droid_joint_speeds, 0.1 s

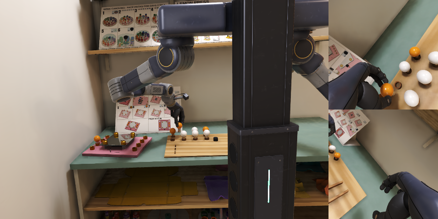R joints 89 45 -64 123 60 -85 -4, 417 -311 254, 14 4 -99, 96 26 14, 50, tips 15 14 124, 24 79 126, 6 79 125, -10 41 66, -22 39 60. L joints 46 66 -96 81 61 -44 10, 570 150 89, 0 0 -100, -85 52 0, 26, tips 15 -27 124, 25 -68 125, 7 -68 125, -10 -40 59, -21 -40 53. Torso joints 619. Base. Camera -800 316 460, 98 -6 -20, -8 -100 -6

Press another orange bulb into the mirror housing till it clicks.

[0.00, 0.00, 0.00, -0.01, 0.00, 0.01, -0.01, 0.48, 0.000, 0.000, 0.000, 0.000, 0.000, 0.000, 0.000, 0.000, 0.000, 0.000, 0.000, 0.000, 0.000, 0.000, 0.000, 0.67, 0.13, -0.14, 0.07, 1.17, 0.01, -1.72, 0.88, 0.000, 0.000, 0.000, 0.000, 0.000, 0.000, 0.000, 0.000, 0.000, 0.000, 0.000, 0.000, 0.000, -0.003, -0.011, 0.001, 0.000, 0.000, 0.00]
